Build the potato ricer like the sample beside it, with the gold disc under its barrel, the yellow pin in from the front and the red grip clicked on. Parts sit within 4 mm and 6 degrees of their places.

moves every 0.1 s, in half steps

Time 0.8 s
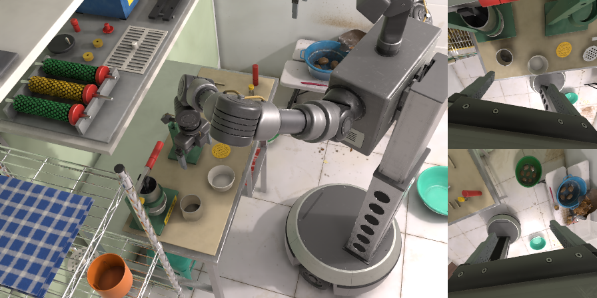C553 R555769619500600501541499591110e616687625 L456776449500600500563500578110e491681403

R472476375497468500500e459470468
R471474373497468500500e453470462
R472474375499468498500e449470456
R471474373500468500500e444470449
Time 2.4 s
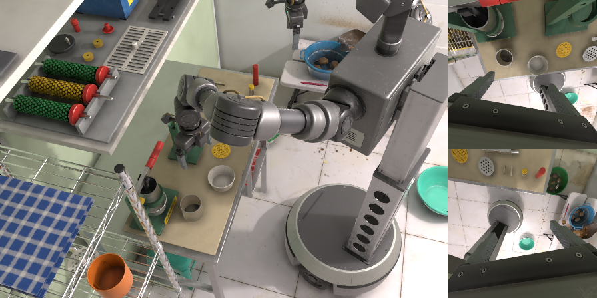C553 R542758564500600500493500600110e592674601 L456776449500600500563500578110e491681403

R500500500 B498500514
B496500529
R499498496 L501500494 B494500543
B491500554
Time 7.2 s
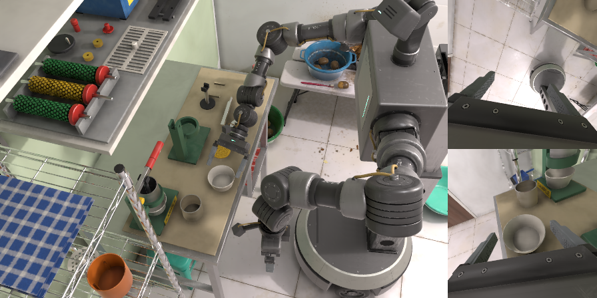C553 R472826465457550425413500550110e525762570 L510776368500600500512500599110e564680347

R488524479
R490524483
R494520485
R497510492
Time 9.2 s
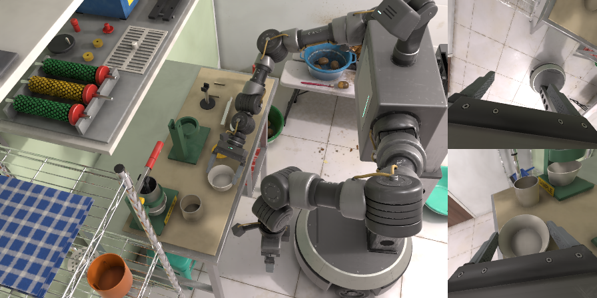C553 R470829461457550425413500550099e524765564 L510776368500600500512500599110e564681347

R499412523493510517500e501464549
R503394542486518532500e513484569
R503392566479526540500e528510583
R503400586473534541500e542538583
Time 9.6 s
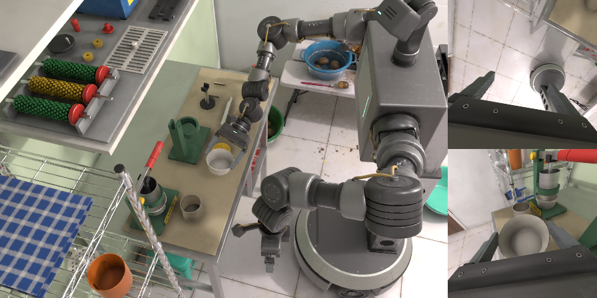C553 R471809469440534427421489560099e527761577 L510776368500600500512500599110e564681347

R504426608472542533500e553558578
R503456624472548520500e559570566
R500502630478550501500e558566554
R496542628487550482500e550550543
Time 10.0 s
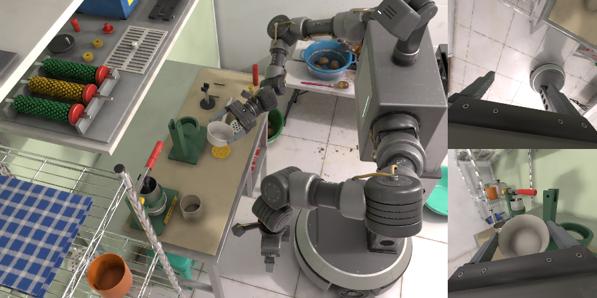C553 R472799493416513447446492584099e538773592 L510776368500600500512500599110e564681347

R490574613497546468500e534524534
R484592595505540459500e517502524
R479594570510530459500e503488515
R472582550512522462500
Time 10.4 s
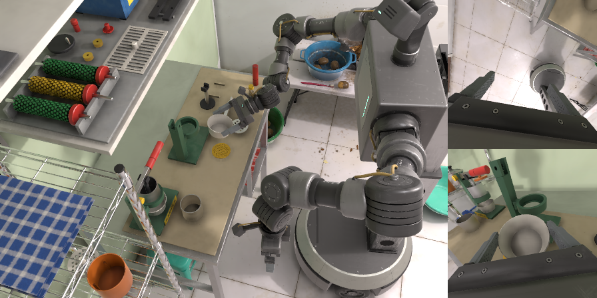C553 R469816513411536472471501596099e543775597 L510776368500600500512500599110e564681347

R469556529509514471500
R471532514507508483500
R484514504504504492500
hold
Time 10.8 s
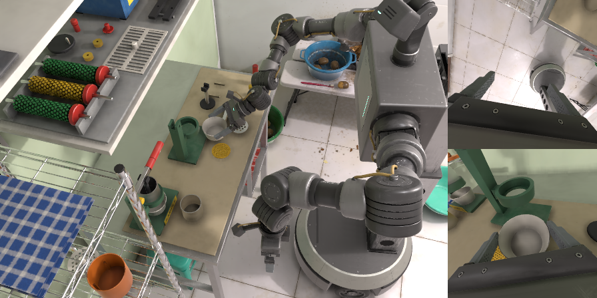C553 R463825517415550481478500598099e541774595 L510776368500600500512500599110e564681348

hold
hold
R500500500
R496500498
R475502493
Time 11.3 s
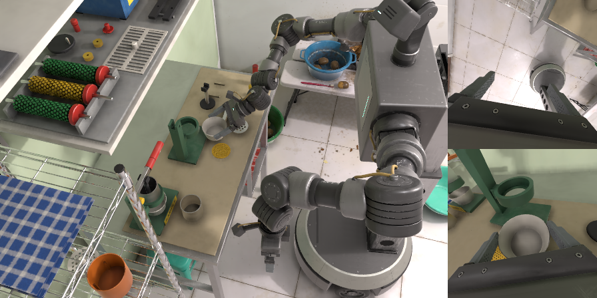C553 R463825517415550481478500598099e541774595 L510776368500600500512500599110e564681348

R451502486
R433502482e474494460
R428500482e472494454
R431502483e475494454
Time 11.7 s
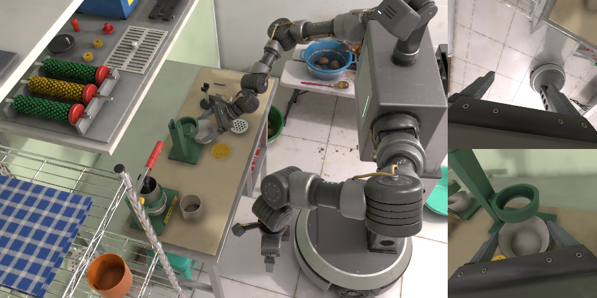C553 R450825514415550481478500598099e536774587 L510776368500600500512500599110e564680347

R441502486e477496458
R456500490497500500500e484496467
R468500493
R478506494
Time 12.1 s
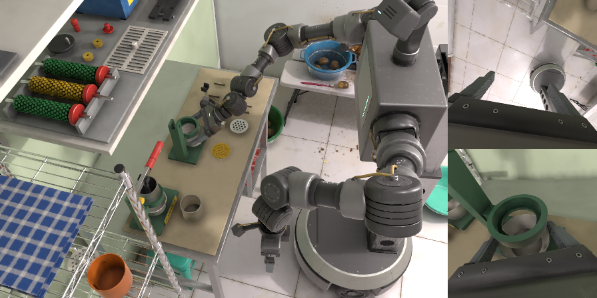C553 R440826512416550481478501598099e532773580 L510776368500600500512500599110e564680347

R484510494
R490506497
hold
hold
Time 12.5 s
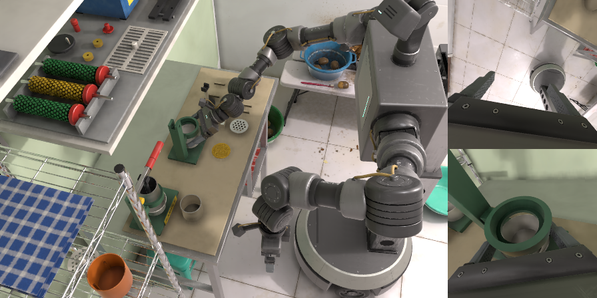C553 R437827511415550481478501598099e532774577 L510776368500600500512500599110e564680347

hold
hold
R501502502500500500510
R500502500500500500509
hold
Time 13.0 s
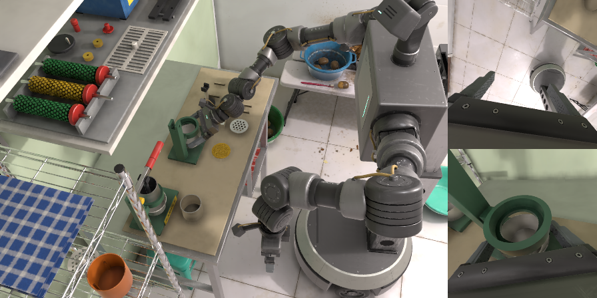C553 R437827511415550481478501598108e532774578 L510776368500600500512500599110e564680347

hold
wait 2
R519488506
R540476511
R552468514
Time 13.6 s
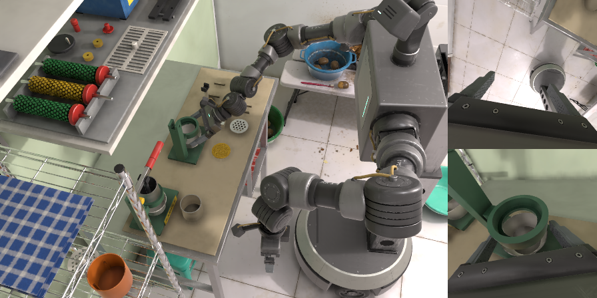C553 R441825512416550481478501598108e533774581 L510776368500600500512500599110e564680347

R557464514e514486547
R555466508496506508500e515492538
R550472498489512515500e514506522
R547486483479524515500e510526493
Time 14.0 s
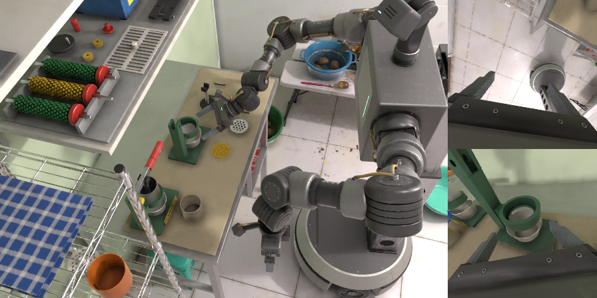C553 R453818513412545482482503598108e536773589 L510776368500600500512500599110e564680347

R543498474471534508500e499536464
R539512465472536488500
R535520463475532469500
R525518473483524463500
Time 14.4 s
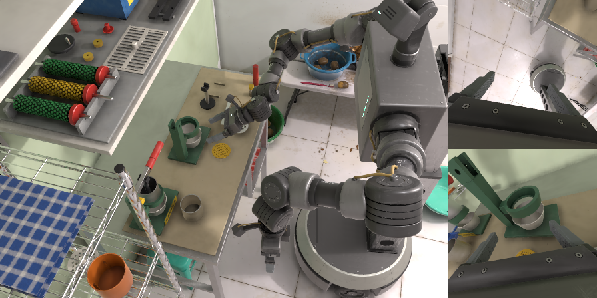C553 R461819507413549495507522597108e539785581 L510776368500600500512500599110e564681348

R520518483490518463500
R516514488494516465500
R516516488495516459500
R518518487498518452500
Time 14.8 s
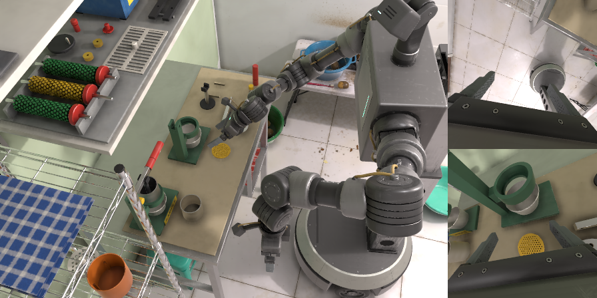C553 R465823504430571501525523594108e551807559 L510776368500600500512500599110e564681348

R520522486502518447500
R518518487504516448500
R516516488503514453500
R514512492504512460500
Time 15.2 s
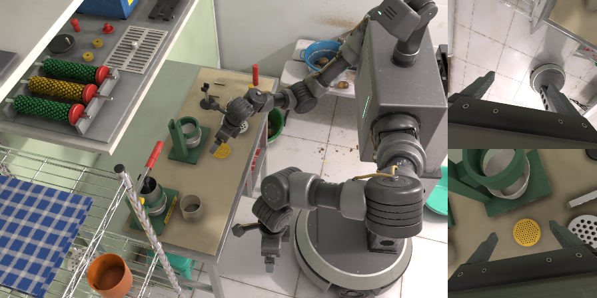C553 R469828501461592508542510590108e551807533 L510776368500600500512500599110e564681348

R509512496503508470500
R505512497505504479500
R503508498502502489500
hold
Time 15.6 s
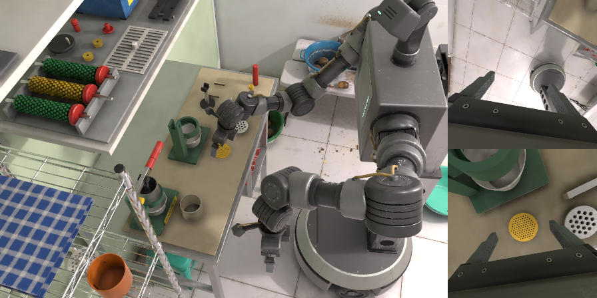C553 R470831500477597512546500589108e547802528 L510776368500600500512500599110e564681348

hold
hold
hold
R497520502503502500487
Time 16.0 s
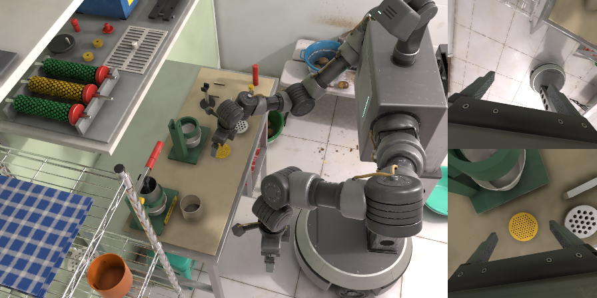C553 R470831500477597512546500589108e547802528 L510776368500600500512500599110e564681348

R494538502
R493546505
R493540505
R498524504
